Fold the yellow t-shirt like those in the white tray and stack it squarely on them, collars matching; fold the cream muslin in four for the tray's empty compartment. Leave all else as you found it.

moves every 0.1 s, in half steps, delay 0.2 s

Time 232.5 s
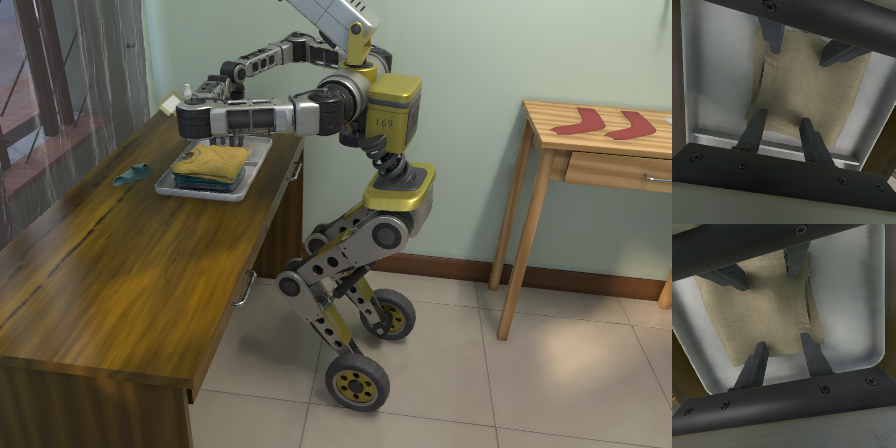C531 R428680661495599485401497514044e474621726 L425680641499599513599502488044e426622562

hold
hold
R496506501500500502510 L496502501500500502510
R494506501 L494502501
R495506503500500500500 L495504503
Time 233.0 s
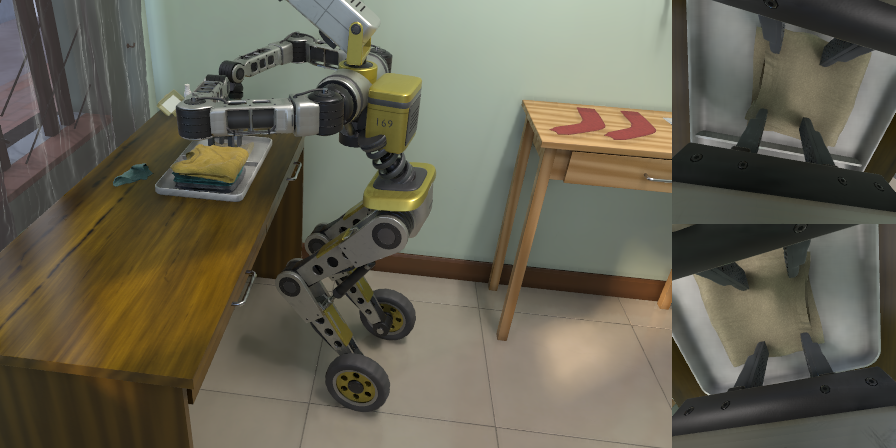C531 R427680661495599485401497514054e474621726 L424680641499599513599502488054e426622562

R495506503 L495504503
R493506504 L493504504
L492504502
R492506502 L492504502
R492506502 L494504501
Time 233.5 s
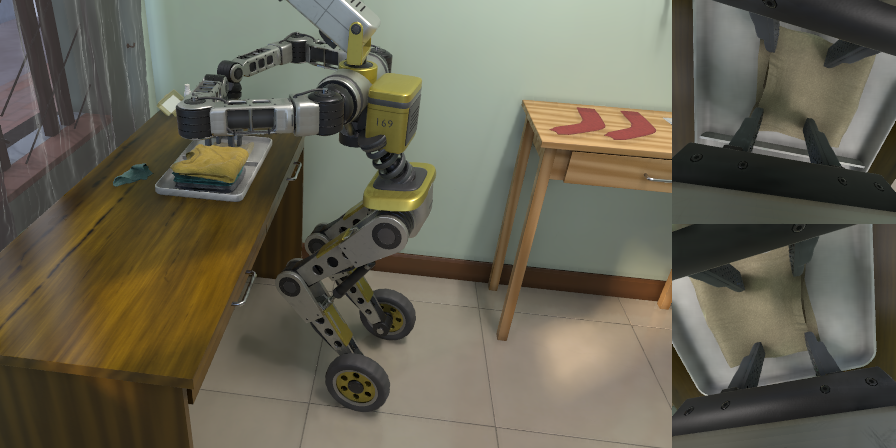C531 R425680662495599485401497514054e474621725 L423680641499599513599502488054e426622562

L495504503
hold
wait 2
R498500502 L498498500
R498492502 L498492500
R498484500 L498484500
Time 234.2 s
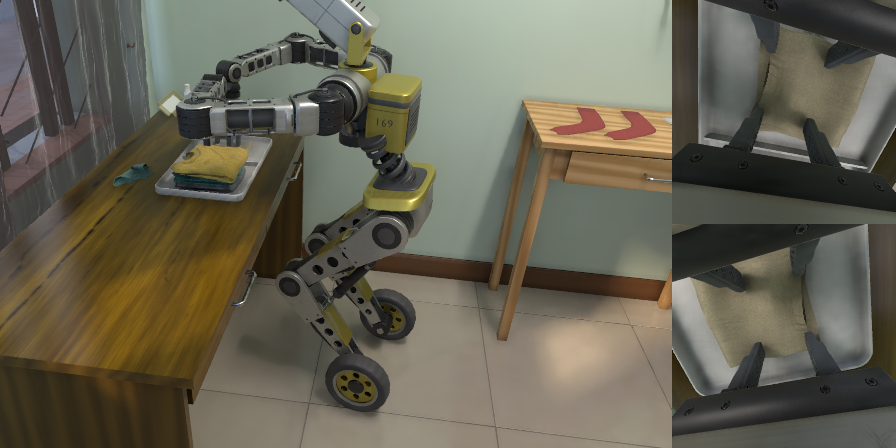C531 R425680662495599485401497514054e474621725 L422680642499599513599502488054e426622563

R500476498 L500474500
R500468500 L500466500
R500458500 L500460500
R500450500 L500450500
R500448500 L500448502
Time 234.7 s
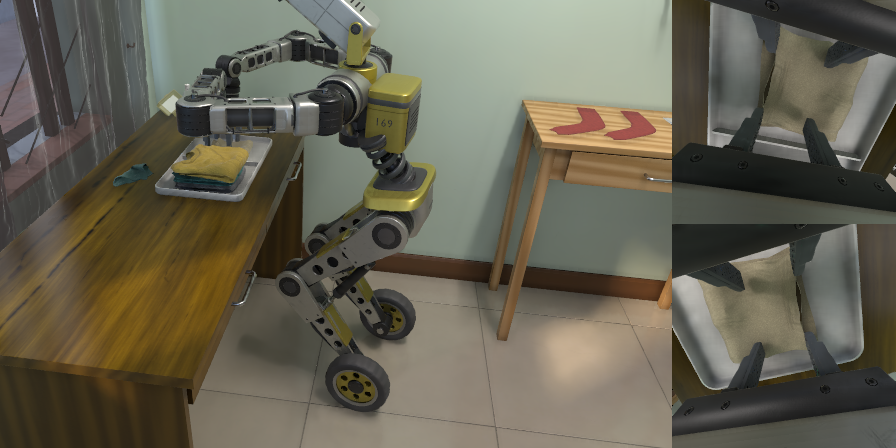C531 R425676662495599485401497514054e474619725 L422675642499599513599503488054e426620562

R500466500 L500466502
R500488500 L500488500
hold
hold
R507480503500500500540 L505482495498500500540
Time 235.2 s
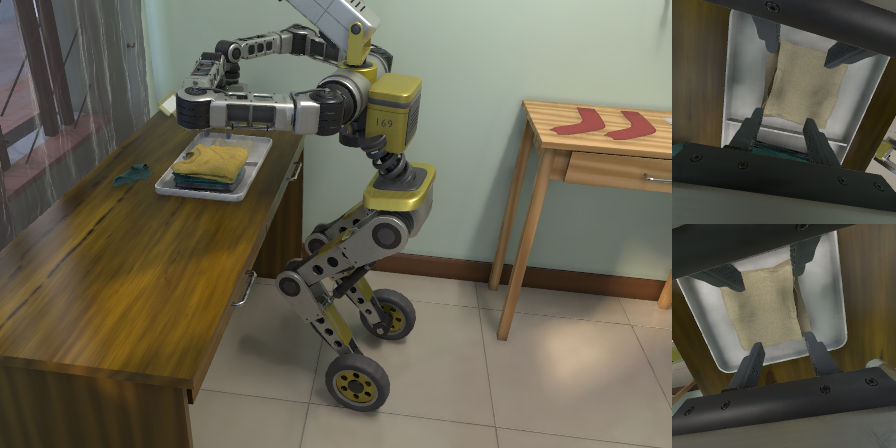C531 R424666662495599485401497514054e474614725 L422665642499599513599503488054e426616563

R512460508500500500540 L508462490498502500540
R515450511500500502538e515470515 L510450488500502502540
R517452513e515468513 L511452485500500500523
R526452515504500499500 L516452478496500501500
R534452518505500497500 L521452471494500499500e509468484
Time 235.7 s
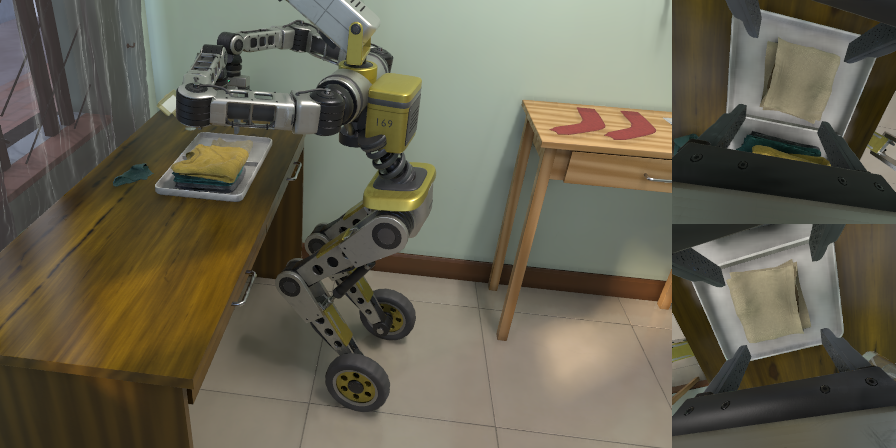C531 R426659663494599485401496514106e476611727 L423659640498599513599503487096e427613561

R537454519507500494500 L522454467493500497500
R537454521507500494500 L524454467493500497500
R537454521507500494500 L522454469493500497500
R541456520507500496500 L524454469493500497500
R545462521507500496500 L528460466493500497500
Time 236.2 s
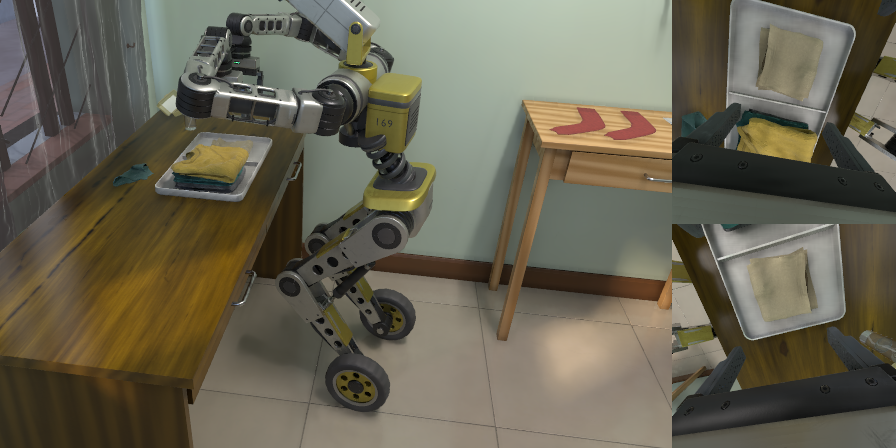C531 R435646668497599490401498514110e480603730 L428646633499600508599502487110e429606557

R549466521506500499500 L530466465494500499500
R551468520506500499500 L532470465494500501500
R553468520508500498500 L534470465494500501500
R553470520508500498500e530476516 L534470465
R549472521506500499500 L530472467496500499500e518474480
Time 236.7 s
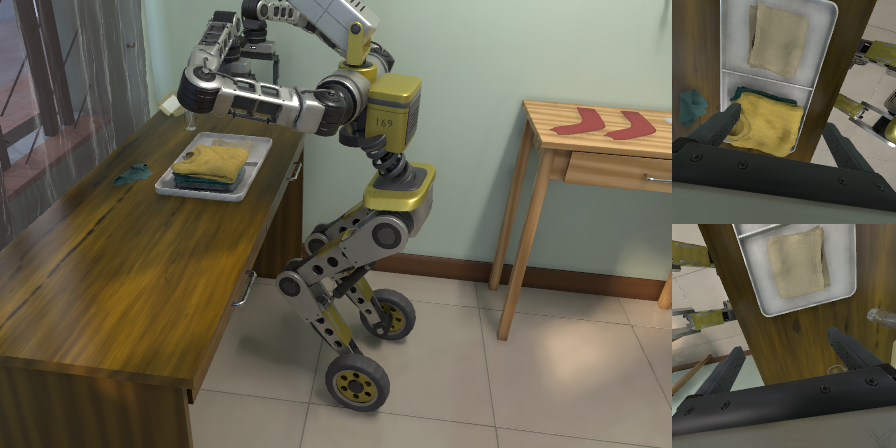C531 R448635674499600497401499514110e488597735 L437635623499600502599501487110e433600552

R531482512 L518482480e515476485
R511494504
hold
hold
L500500500
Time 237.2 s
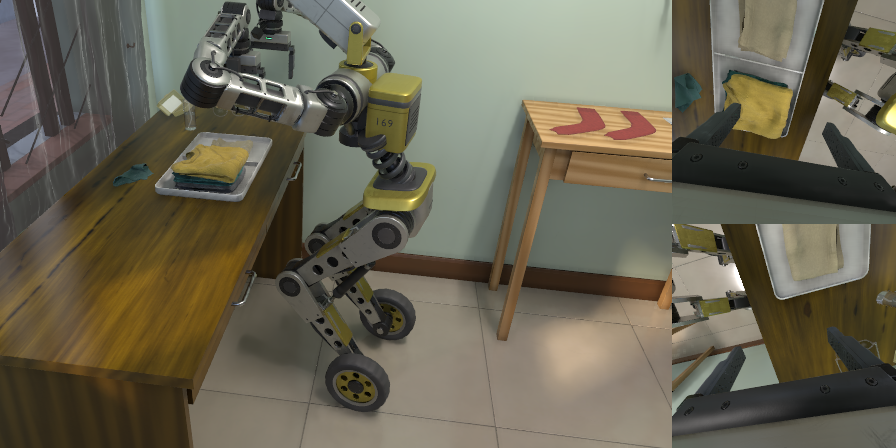C531 R457630677499600500401499514110e492594738 L442630617500600500599500487110e435596549

hold
hold
hold
hold
hold
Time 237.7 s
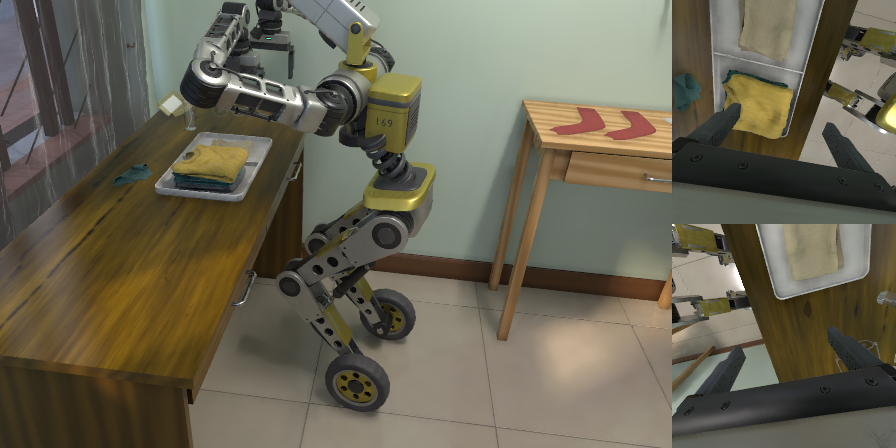C531 R457630677499600500401499514110e492594738 L442630617500600500599500487110e435596549

hold
hold
hold
hold
hold
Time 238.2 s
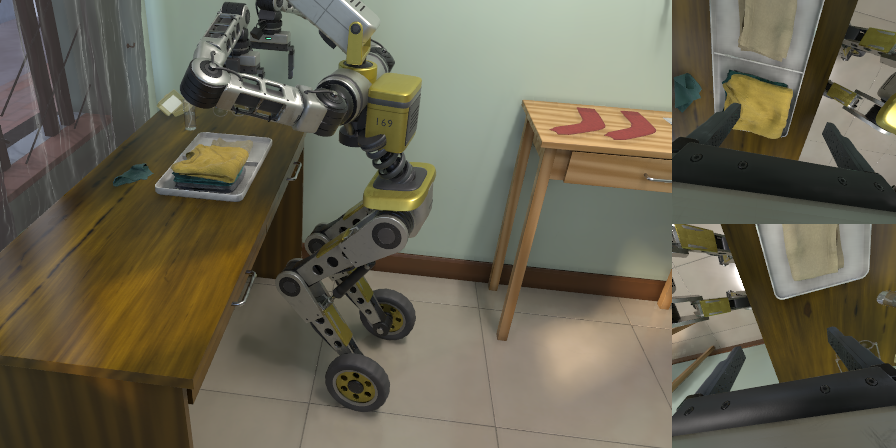C531 R457630677499600500401499514110e492594738 L442630617500600500599500487110e435596549

done
